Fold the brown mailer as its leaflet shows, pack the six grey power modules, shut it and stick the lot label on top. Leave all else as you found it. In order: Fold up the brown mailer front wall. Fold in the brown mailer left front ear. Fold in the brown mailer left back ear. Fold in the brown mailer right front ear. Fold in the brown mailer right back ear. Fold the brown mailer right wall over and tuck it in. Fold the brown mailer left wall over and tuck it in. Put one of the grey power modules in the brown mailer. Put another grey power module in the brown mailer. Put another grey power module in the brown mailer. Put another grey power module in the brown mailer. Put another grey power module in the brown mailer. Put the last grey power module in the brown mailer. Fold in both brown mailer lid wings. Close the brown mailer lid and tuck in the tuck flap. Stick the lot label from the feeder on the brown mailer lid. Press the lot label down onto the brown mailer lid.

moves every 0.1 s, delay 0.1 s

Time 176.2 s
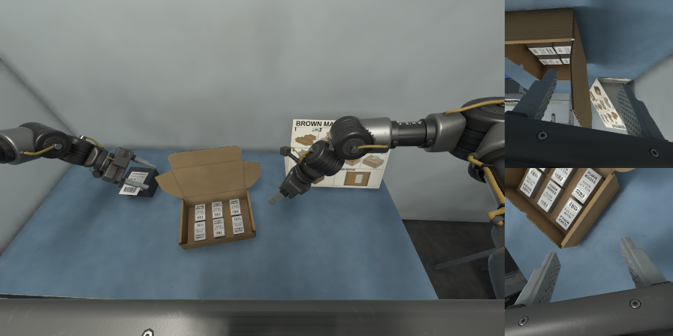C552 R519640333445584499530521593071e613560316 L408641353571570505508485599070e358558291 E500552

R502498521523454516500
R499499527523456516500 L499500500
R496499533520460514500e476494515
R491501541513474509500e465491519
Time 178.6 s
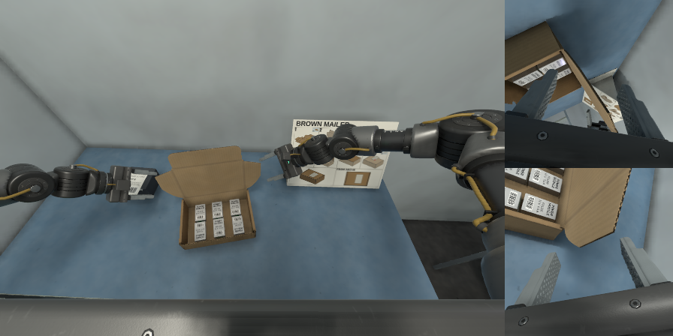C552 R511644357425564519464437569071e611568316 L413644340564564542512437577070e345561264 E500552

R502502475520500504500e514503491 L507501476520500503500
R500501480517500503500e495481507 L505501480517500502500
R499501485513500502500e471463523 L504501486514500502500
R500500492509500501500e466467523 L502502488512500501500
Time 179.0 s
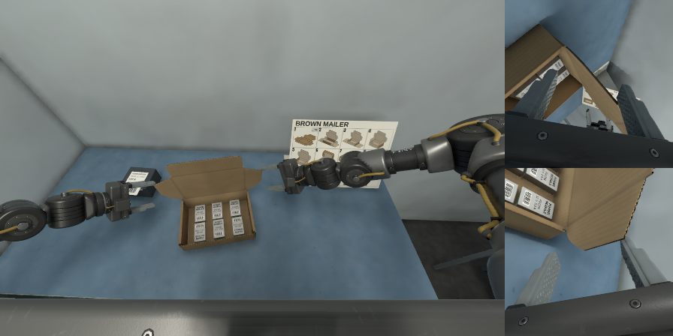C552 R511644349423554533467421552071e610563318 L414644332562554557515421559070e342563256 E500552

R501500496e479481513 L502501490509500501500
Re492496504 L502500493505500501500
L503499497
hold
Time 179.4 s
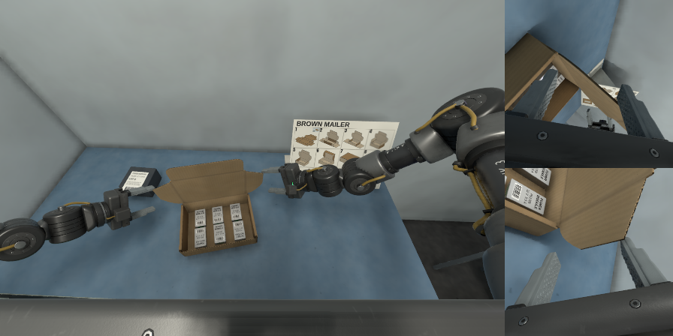C552 R512644347423553535467419548071e605558321 L416644329561550561516416552070e343564255 E500552

hold
hold
hold
R501499508491499499500e501494500 L496499506492500498500
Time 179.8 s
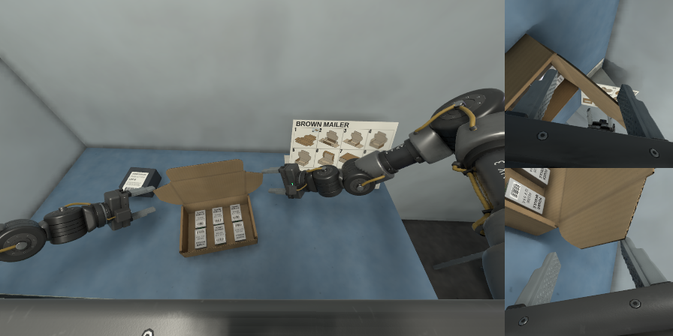C552 R512645347423553535467419549071e605558321 L416645329561550561515416553070e343564255 E500552

R503498517482499497500e502488500 L491498512484500497500
R505497524477500496500e502487500 L488497516480499497500
R505498523477500495500e499492501 L489499516479499497500
R502497522477500496500e492499504 L491498516479500496500e505493522
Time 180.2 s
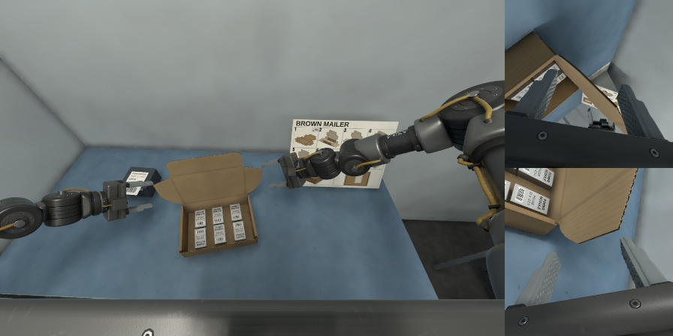C552 R513643355425564519463437568071e605554321 L412643335563560548511431571070e343561258 E500552

R498497521477499496500e483500507 L492498516479500496500
R495496520476499496500 L495497516479500497500
R493497519476499495500 L497498516479500497500
R492496519477499495500 L499497517480500497500
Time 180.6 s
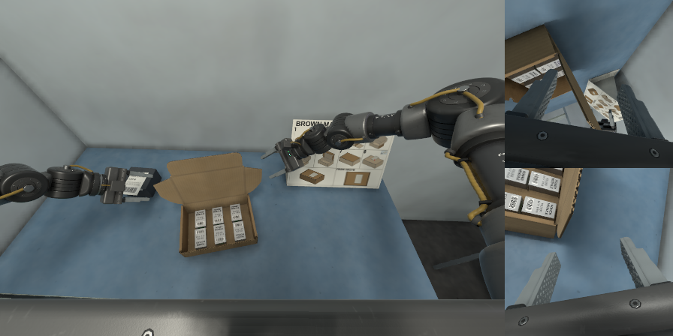C552 R512642363429570495460465584071e595555325 L409643341567568530508454588070e346559269 E500552

R492496518479499496500 L500496518480500496500
R495497511486500498500 L500497517479500496500
L500497515481500497500
L501497509488500499500
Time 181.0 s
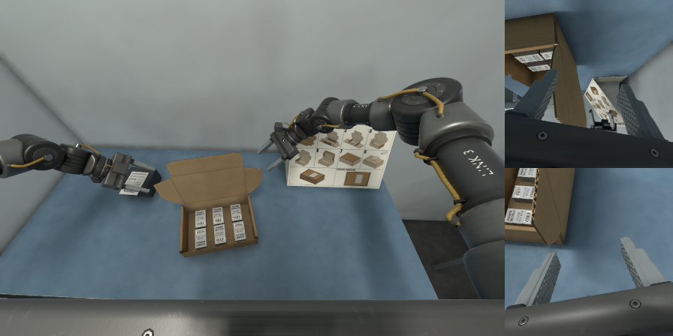C552 R510641368431570481458484590071e585557328 L409642347570570512506477597070e352559280 E500552

L502498503495500500500
hold
hold
hold
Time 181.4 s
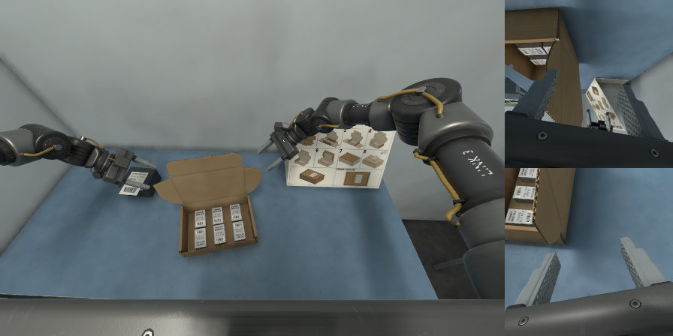C552 R510641368431570481458484589071e584557328 L409641349571570507506484599070e355558287 E500552

hold
hold
R501500500
R501500500
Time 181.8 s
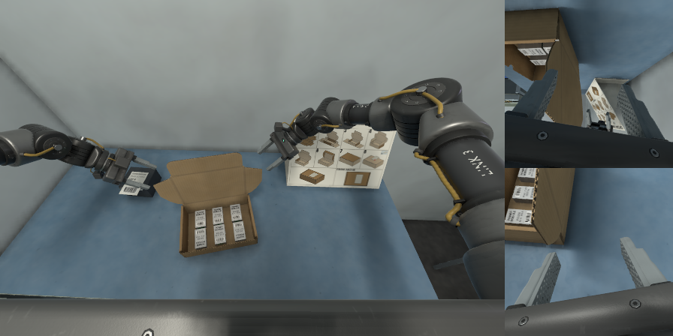C552 R510641368431570481458484589071e584557328 L409641349571570507506484599070e355558286 E500552

hold
hold
hold
hold
R495499497501500500500 L506499499501500500500
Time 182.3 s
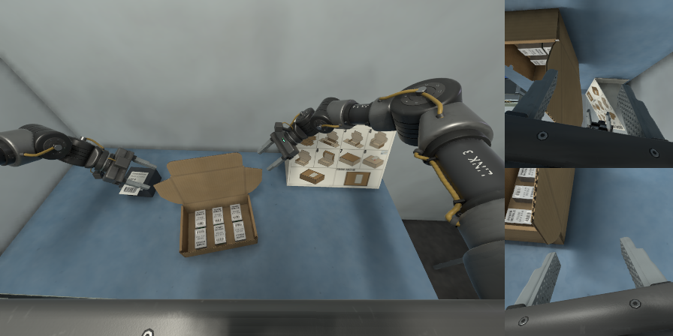C552 R510641368431570481458484589071e584557328 L409641349571570507506484599070e355558286 E500552

R490498493502500500500 L512498498502500500500
R489498491 L513499496
R492499492 L511499495
R493499492 L510499495
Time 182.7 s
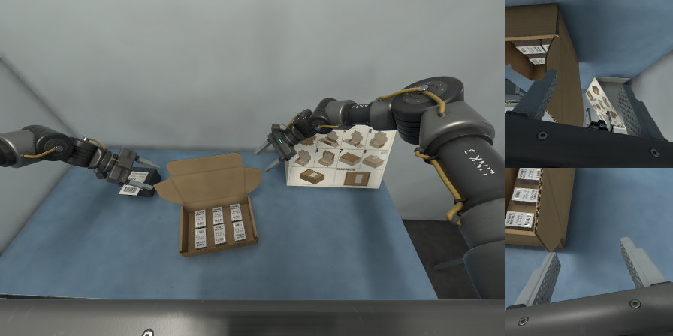C552 R507641366431571482458482589071e585556328 L413641348571570508506483598070e354559285 E500552

R494499492 L509499495
R496499490 L508499492
R497499487 L507499489
R496498482 L510499485
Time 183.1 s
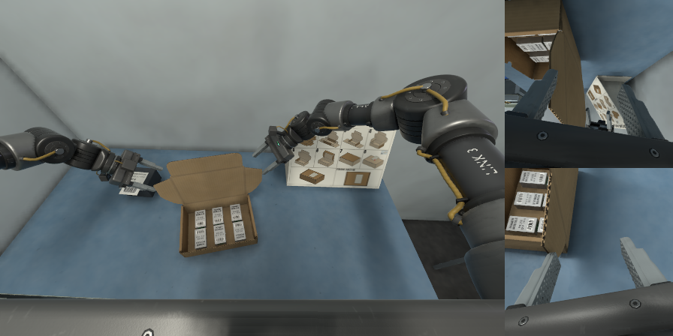C552 R505641362432571482458482589071e586555328 L416640345570570508506483598070e353559283 E500552

R494498479 L513498482
R490498476 L517498482e495499491
R485498475 L523498483e497498494
R479499476 L528499486
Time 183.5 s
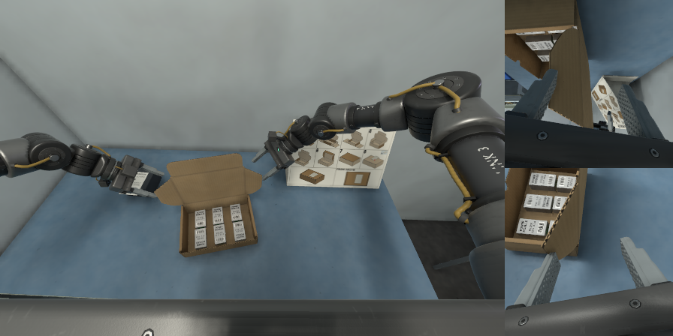C552 R504640355432571482458482589071e589553327 L420640339570571508506483598071e351559281 E500552

R475499480 L531499491
R472500486 L531500497
R473500491 L528500502
R482500495 L518500502
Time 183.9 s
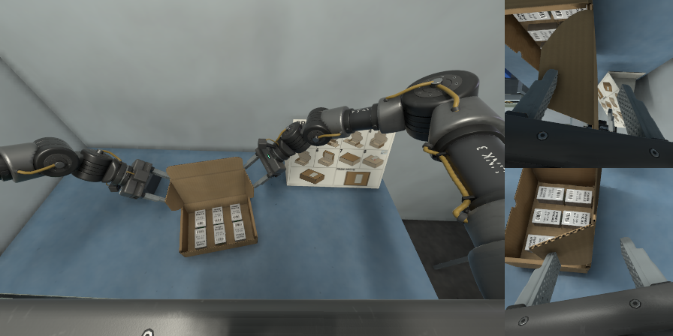C552 R493639347432571482458482589071e585554328 L433639335570570508506483598070e353560283 E500552

hold
L502499500
hold
R500500500
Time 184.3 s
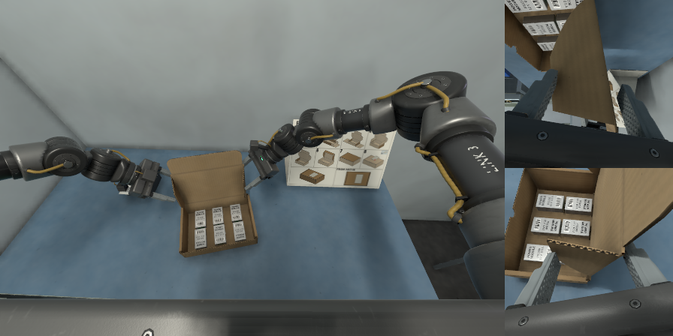C552 R490639346432571482458482589071e583554328 L436639336571570508506483598070e354560284 E500552

hold
R500501500501500500493 L500501500501500500466
R500503500 L500503500
R500504500501500501500 L500504500502499500500
R500503500501500501504
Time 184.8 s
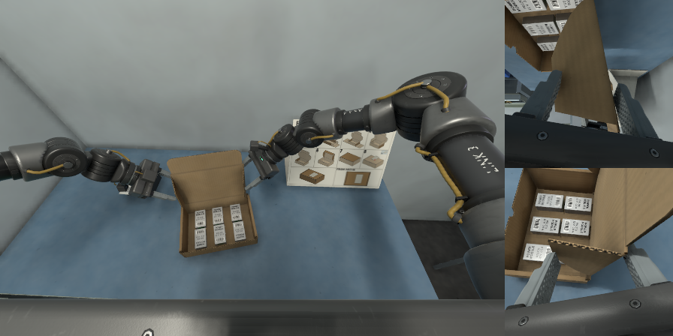C552 R490640346432571482458481589071e583555329 L436640336570570509506482598047e353560284 E500552

R501502495503502501500 L502503494504499501500
R503503484506504501500 L504504484511499502500
R505506475509506502504 L506505474517499503500
R506508472510506503504 L506506471520498504500
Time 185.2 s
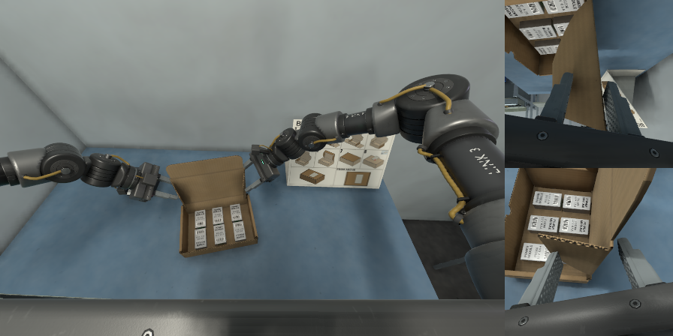C552 R491642342430571489461476589065e589556326 L437641332569570517505471596037e350562277 E500552

R505511474511506503500 L506509472521498504500
R505515476512506504504 L506513474523498503500
R505519478512506504504 L505516477524498503500
R504520481512506505504 L505518479523497503500
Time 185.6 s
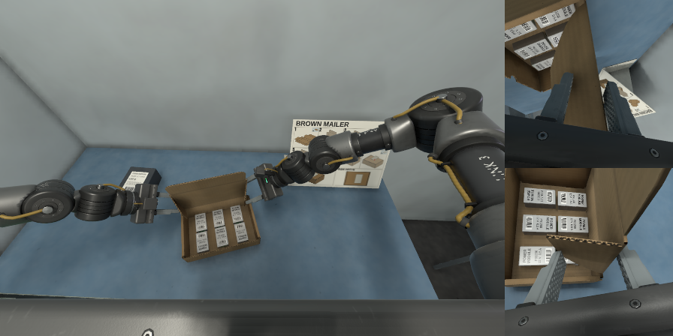C552 R493646332427568506470460587054e596564324 L439645322565565539505445583037e346568266 E500552

R503522483512506505504e513540486 L504520481524497503500e504532488
R503525486513506506504e513547482 L503523484525498503500
R503528490513506506504e510551479 L502525489526498503500
R502530492513506507504e507554475 L502526491525498503500
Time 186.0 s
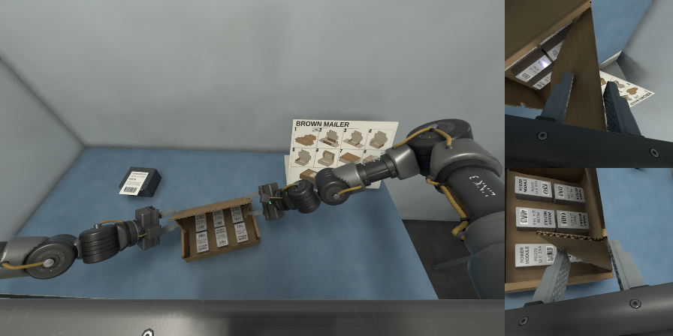C552 R494655326423559524481443580044e602582317 L440654315561551560506421561036e349582263 E500552

R502525494510505505490 L502521493520498502500
R502515496505503503494 L501511496512498501500
hold
R501504501
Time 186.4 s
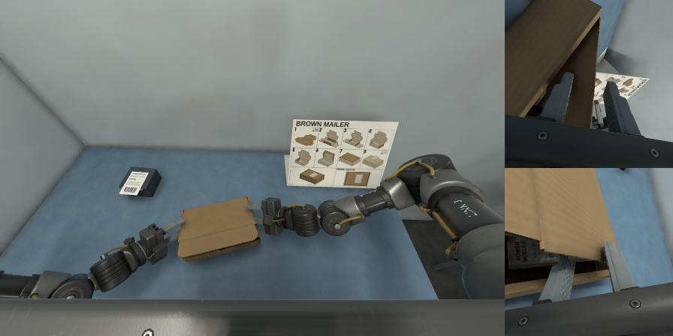C552 R495662324421551535489433573035e603593312 L440661312558538572508409542036e354593261 E500552

hold
hold
hold
L490499499
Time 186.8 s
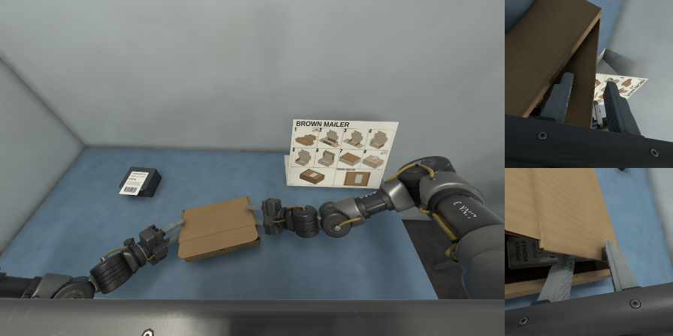C552 R495662324421551535489433573037e603593311 L440661312558538572507409541037e354593261 E500552

L478498496500501498500
L472496490499505496500
L476491483499512492500
L490482472499523483500
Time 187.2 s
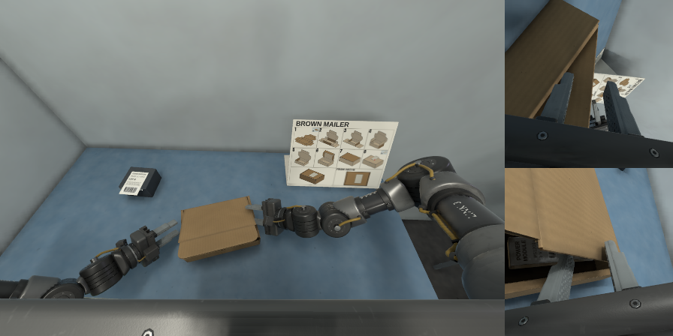C552 R495662324421551535489433573037e603593311 L432659309562536569506409542036e348585256 E500552

L504473461498533475500
L510467455497538471500
L509467456497538472500
L505478472498525482500
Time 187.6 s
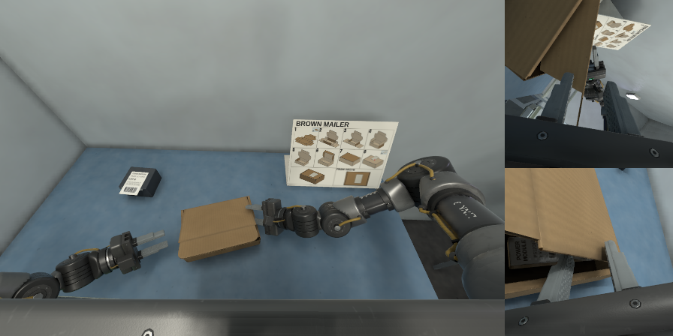C552 R495662324421551535489433573037e603593312 L433648294593511534494410544036e346579255 E500552

L502491489499511492500
L501498498
hold
hold
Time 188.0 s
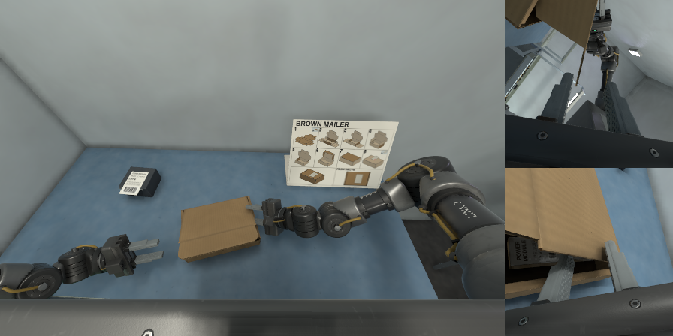C552 R495662324421551535489433573037e603593311 L433645289598500519491412547036e347580256 E500552

hold
hold
L501500501e501500505
L502500501
hold
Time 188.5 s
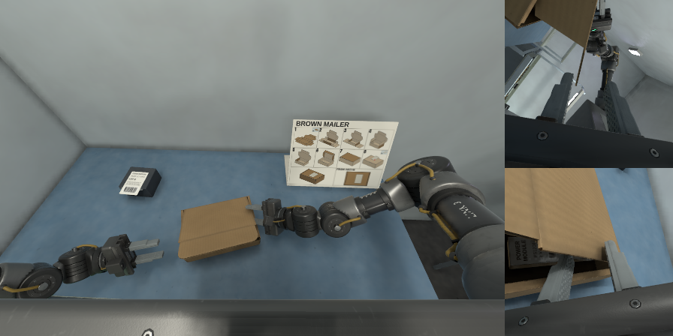C552 R495662324421551535489433573037e603593312 L433644289598500519491412546036e347580257 E500552

hold
hold
L511501496501498500490
L522502493501497500500
L529502493501496500500
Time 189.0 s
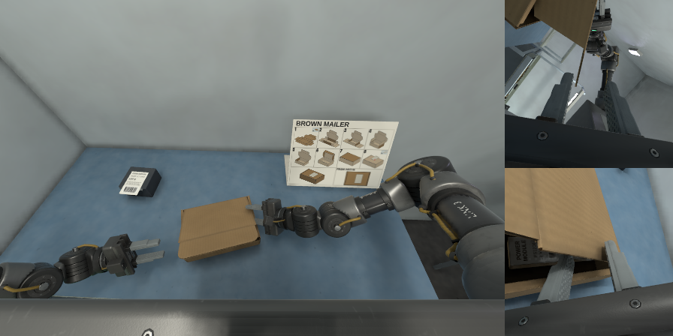C552 R495662324421551535489433573037e603593312 L435644289598500520491412546034e347580258 E500552

L528501496
L528500501500498500500
L525500504
L516500504
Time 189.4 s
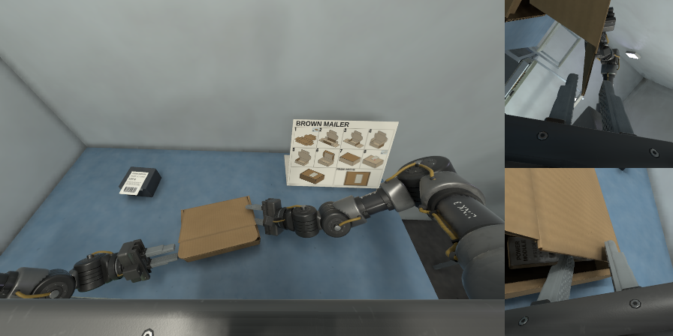C552 R495662324421551535489433573037e603593312 L448645287597499524489411545026e350587261 E500552

hold
L500500500
hold
hold
hold
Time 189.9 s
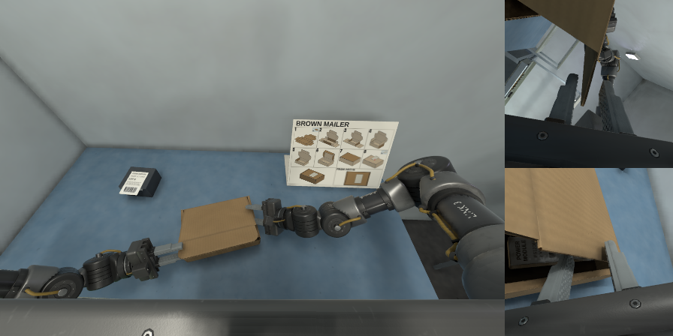C552 R495662324421551535489433573037e603593312 L450645288597500524489411545026e351587261 E500552

hold
L499500500
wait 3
L501500500500500500474
hold
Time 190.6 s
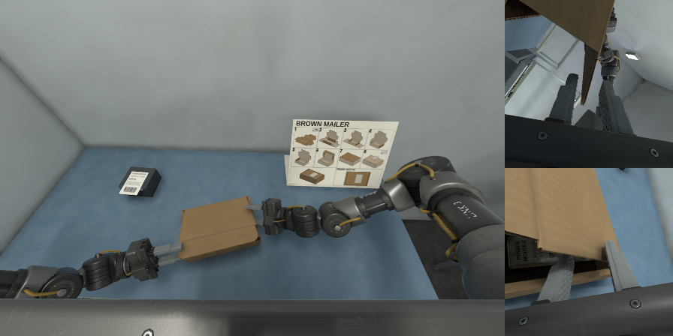C552 R495662324421551535489433573037e603593311 L450645287597500524489411545026e351587261 E500552

hold
hold
hold
hold
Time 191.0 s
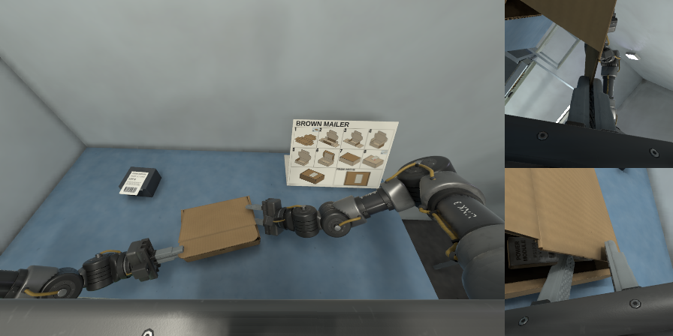C552 R495662324421551535489433573037e603593312 L450645287597500524489411545002e351587261 E500552

hold
hold
R514502504 L500506499517500504500
R527502507499501499500 L501512497533500508500
R536502509496505498500 L501516497541500510500e508511507
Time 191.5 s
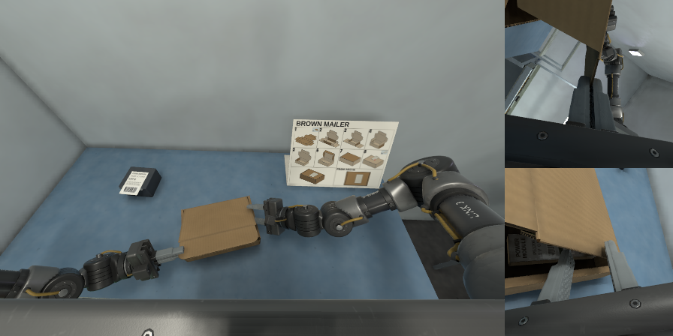C552 R499662325422551535489433574036e604592311 L450646287597500523492406532002e351588261 E500552

R533499508492511498500 L501516498542500510500e509512508
R523497505485521496500 L500516501542500510500e507512503
R512496501479529495500 L499515503541500510500e506512500
R504495498478531494500 L499513505537499509500
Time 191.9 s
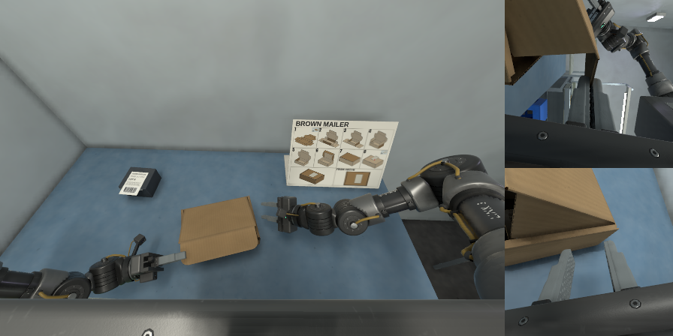C552 R509662327431560541503445584036e612588308 L450653286597500523505403476002e353592263 E500552

R501496497481528495500e483494513 L499510506532499508500
R501497497483525495500e478493516 L499509506529499507500
R502498496483523495500 L498507506527500507500
R501497497485522496500 L499506506525500507500
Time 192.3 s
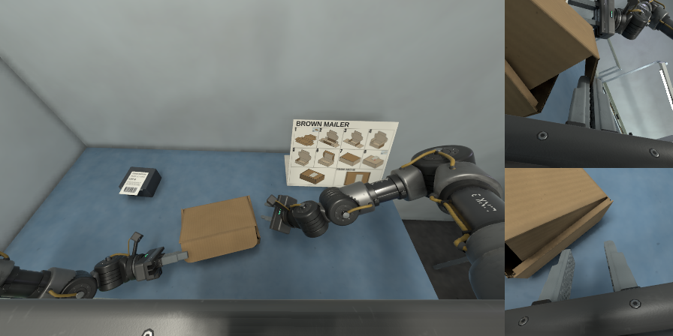C552 R511660326453576545533468589036e606585313 L450657288597500523515423437002e356595264 E500552

R501497498485522495500 L498506506524500506500
R501497496484523495500 L498506507526500507500
R502495496483525494500 L498505509528500507500
R503496495481527493500 L498504509529500507500
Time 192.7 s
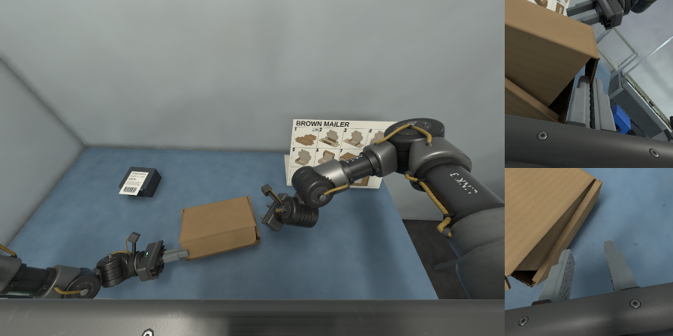C552 R511659324472588538561486578036e583573326 L449659291597500523521455413002e358597267 E500552

R503495494478531493500 L499503507521499505500
R502494491476534492500e462473509 L500502503510499503500
R502493489475536492500e468469507
R500492488475536492500e477478504
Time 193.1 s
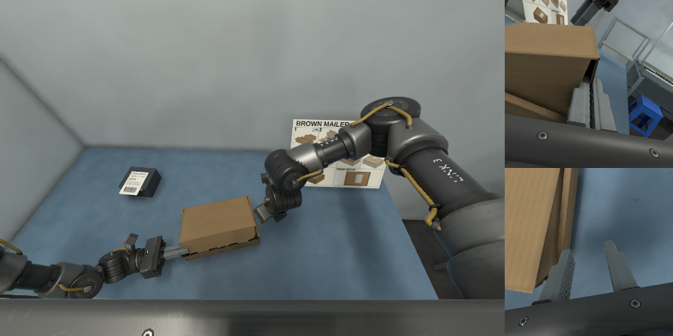C552 R512657321493598516589499546036e568563330 L449660293597500523523473406002e359598268 E500552

R500494492481526494500e488491501
R500497496e495499500
Re498500500
R500500499500500500500
